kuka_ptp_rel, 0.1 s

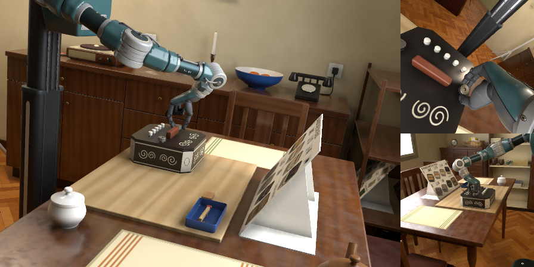R joints 66 -1 -88 54 95 -103 -133, 457 82 876, 0 1 -100, -98 -19 0, 24, tips 15 26 124, 24 64 125, 6 66 125, -10 40 66, -21 39 60. Torso joints 787. Base. Camera 1114 -1374 1321, -35 89 -28, 91 40 13

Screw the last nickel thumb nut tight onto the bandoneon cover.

PTP_REL {A1 0.58, A2 -0.82, A3 -1.84, A4 1.33, A5 -2.42, A6 -1.35, A7 -5.77}
GRIP(20.2)
SET_thumb({thumb_x 0.2, thumb_y -3.0, thumb_z 0.1})
SET_index({index_x 0.1, index_y -2.5, index_z 0.3})
SET_middle({middle_x 0.0, middle_y -2.3, middle_z 0.0})
